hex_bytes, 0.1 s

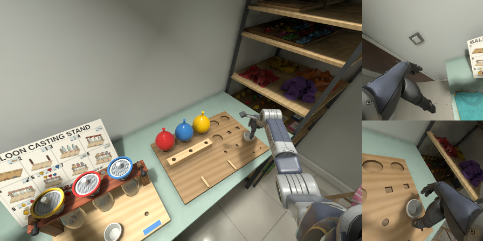R 388 656 585, 0 100 -1, 32 1 95, 76, tips 15 1 125, 24 92 126, 6 92 125, -10 40 66, -22 39 60. L -693 302 -45, 1 100 0, 87 0 -49, 96, tips 15 12 123, 21 -106 124, 4 -106 125, -13 -107 122, -28 -104 102. Base. Camera 1547, 0 70 71, 100 0 0

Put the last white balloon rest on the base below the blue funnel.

7FD80581F800800800346800800800800800800800800800800800800800800800800800800800800800000800800800800800800800800800800800800800800800800800800
